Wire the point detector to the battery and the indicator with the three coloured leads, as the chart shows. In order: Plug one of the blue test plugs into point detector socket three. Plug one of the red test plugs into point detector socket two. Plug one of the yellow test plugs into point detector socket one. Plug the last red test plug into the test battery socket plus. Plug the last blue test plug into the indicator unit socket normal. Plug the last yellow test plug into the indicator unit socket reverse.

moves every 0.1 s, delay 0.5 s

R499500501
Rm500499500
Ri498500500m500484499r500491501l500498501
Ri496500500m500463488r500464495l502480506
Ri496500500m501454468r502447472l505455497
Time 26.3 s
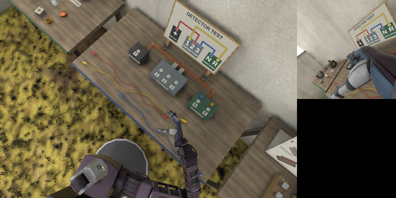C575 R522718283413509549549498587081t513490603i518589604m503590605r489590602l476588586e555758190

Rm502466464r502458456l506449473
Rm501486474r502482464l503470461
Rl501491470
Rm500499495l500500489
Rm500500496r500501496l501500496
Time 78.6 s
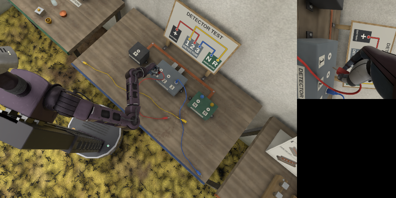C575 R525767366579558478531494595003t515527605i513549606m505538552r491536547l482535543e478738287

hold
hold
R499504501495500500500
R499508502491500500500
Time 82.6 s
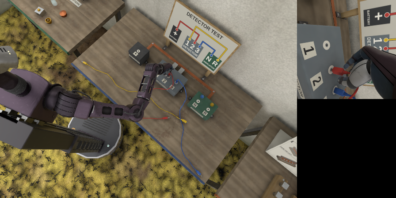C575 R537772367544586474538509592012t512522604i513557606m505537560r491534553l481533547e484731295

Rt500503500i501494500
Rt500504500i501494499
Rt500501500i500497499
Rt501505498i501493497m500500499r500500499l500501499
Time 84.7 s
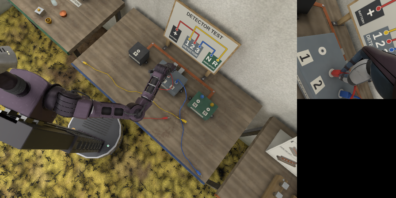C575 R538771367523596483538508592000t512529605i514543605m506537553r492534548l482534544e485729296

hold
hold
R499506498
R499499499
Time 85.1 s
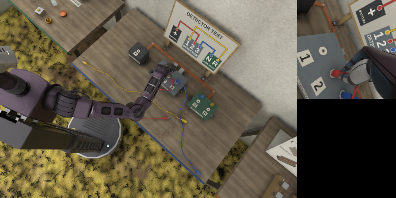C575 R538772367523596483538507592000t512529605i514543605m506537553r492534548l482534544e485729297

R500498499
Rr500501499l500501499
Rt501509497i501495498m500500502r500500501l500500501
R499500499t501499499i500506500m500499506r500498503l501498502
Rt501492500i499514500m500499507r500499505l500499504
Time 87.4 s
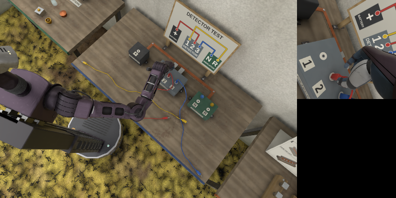C575 R531766370522596483538507592015t513519604i513559605m506537562r492534555l482533550e485729295

R448503506521499503500
R446506507520498504500
R444509507518497505500
R442511507517497506500
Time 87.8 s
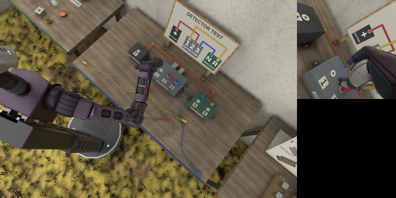C575 R512761374521598503539489591015t513519604i513559605m506537562r492534555l482533550e481734287

R442512507515497507500
R442513507513496509500
R443514508510496510500
R444515508507496511500
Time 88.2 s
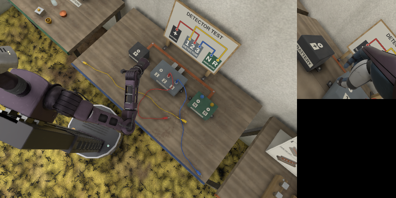C575 R491763378516594530538466586015t513519604i513559605m506537562r492534555l482533550e468746280

R444515509504496512500
R444516509502496514500
R445517509499496516500
R445518509496497517500
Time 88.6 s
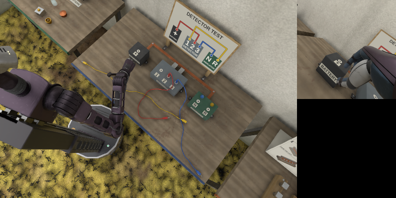C575 R468768382503588548539455580015t513519604i513559605m506537562r492534555l482533550e450756277

R446518510494497518500e479508513
R448517509493498518500e487505514
R450517509492499518500e497503515
R452517508491500518500e503502516
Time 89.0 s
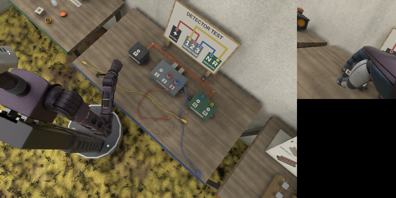C575 R445775386485585551543460581015t513519604i513559605m506537562r492534555l482533550e436762279

R454518508490500518500e507501518
R456517507491500516500e507500519
R460515507494500510500e504500516
R467512505e502501512
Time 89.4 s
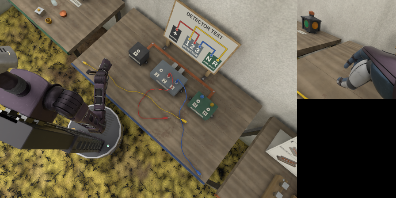C575 R424782390462582542549479585015t513519604i513559605m506537562r492534555l482533550e429764285

R480507502e501500507
R492503500500500500500e501500502
hold
hold
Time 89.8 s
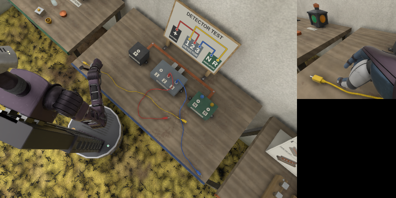C575 R406789393445577533552500586015t513519604i513559605m506537562r492534555l482533550e431765292

hold
hold
hold
hold
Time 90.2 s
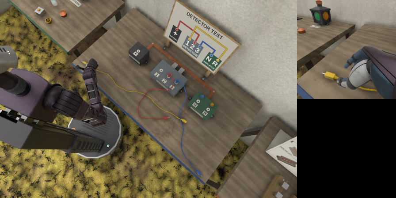C575 R401791394445577533552500586015t513519604i513559605m506537562r492534555l482533550e431765294

hold
R493505503e501500505
R485510507e500500510
R481514510e493501512
R480516510t500505500i500495500e487501511
R484515508
R488513505t500505500i500495500
R494508502t500504500i500495500
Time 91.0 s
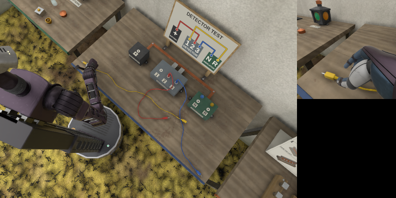C575 R399792395445577533552500586015t513519604i513559605m506537562r492534555l482533550e430765296

Rt500504500i500495500
Rt500504500i501495500
Rt500501500i500498500
Rt500505498i501494498m500500499l500500499
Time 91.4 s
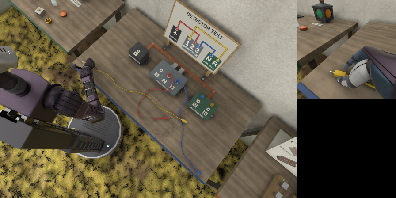C575 R393798399445577533552500586009t513523605i513554605m506537562r492534555l482533550e426765300

Rt501509497i502490496m500500497r500500498l501500498
Rt501512496i502488495
Rm500500497r500500497l501500498
Rt501512496m500500497l501500498
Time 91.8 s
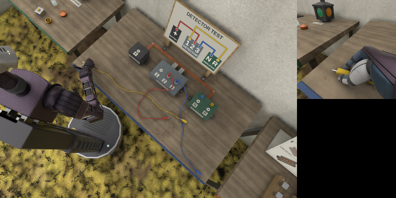C575 R392799399445577533552500586004t513527605i513551606m506537562r492534555l482533550e425765300

R501494499i502490497r500500498
R506483499t501511497m500500497r500500498l500500498
R514474498502500495500
R522471496505499488500t501510497m500500497r500500498l500500498
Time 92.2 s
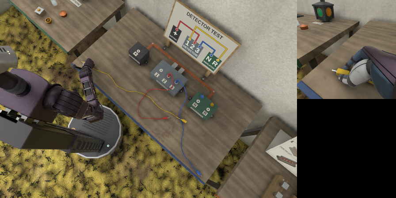C575 R392799399445577533552500586003t513527604i513549605m506537560r492534553l483533548e425765300

R528474494507499483500r500500498
R533476493508499481500m500500498l500501498
R536480492507500481500m500501498r499501498e525496489
R538483492506501481500
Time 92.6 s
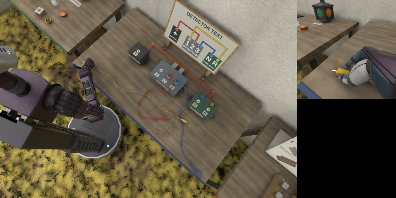C575 R394795399445577533552500586003t513528604i514549605m506537556r492534551l483533546e427765299

R539485492506501481500
R541486492506502480500
R543487491505503480500
R545488491503504480500
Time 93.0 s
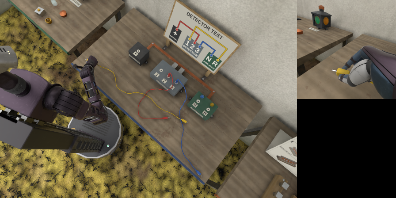C575 R407785397464584540548480585003t513528604i514549606m506537554r492533549l482533544e435764295

R547489490502504480500e525489488
R549490490500505480500e527487489
R551490490498505480500
R553490490496506481500
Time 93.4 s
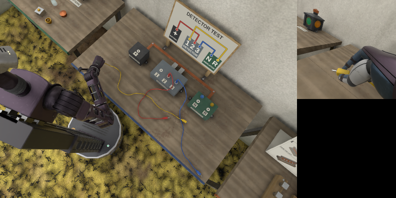C575 R424779394488587547542461582003t513528604i514549606m506538552r491534548l482534543e444762290

R553490490494506482500
R553490490492506483500
R552491490490506484500t502510497r500501499l500501500e530480500
R551492490488506485500e530478502
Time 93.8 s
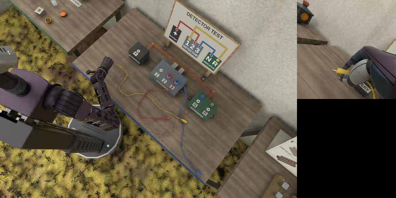C575 R445775389515586548535450579003t513528604i514549606m506538552r491534548l482534543e454757286

R550492491486505486500
R548492492484504487500
R546494492484503488500
R545495492483502488500
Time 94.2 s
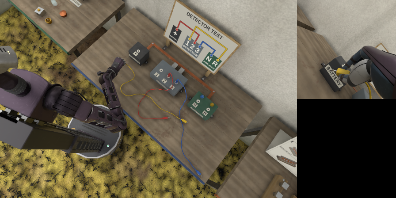C575 R468771385539584538528450582003t513528604i514549606m506538552r491534548l482534543e465750284

R544496493483502489500
R543497495482501490500
R543499497482500491500
R542502498482499491500
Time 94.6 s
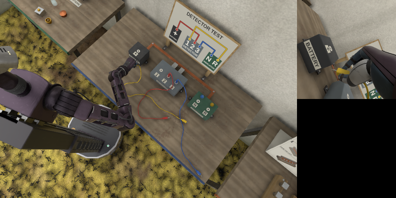C575 R489768381556581518525462589003t514528604i514549605m506538552r491535547l482535543e475741286

R539504500484499492500
R532507502488499494500
R522506503493500497500
R510503502
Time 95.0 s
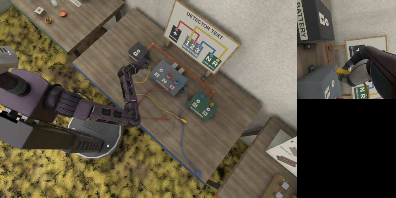C575 R507767377568573498523482596003t514528604i514549605m506538552r491535547l482535543e482734290

hold
hold
hold
hold
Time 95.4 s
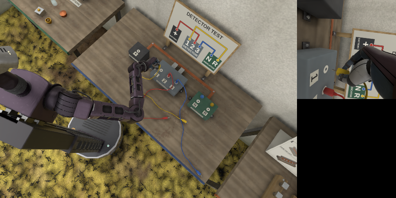C575 R523769377574565485521499598003t514528604i514549605m506538552r491535547l482535543e484731295

hold
hold
hold
R498499500
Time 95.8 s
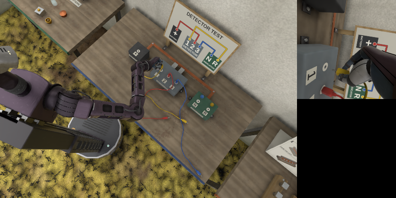C575 R525769378575565484521500598003t514528604i514549605m506538552r491535547l482535543e484731295

hold
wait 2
R499503499501500498500
R498507499502500496500
R498511499502500497500
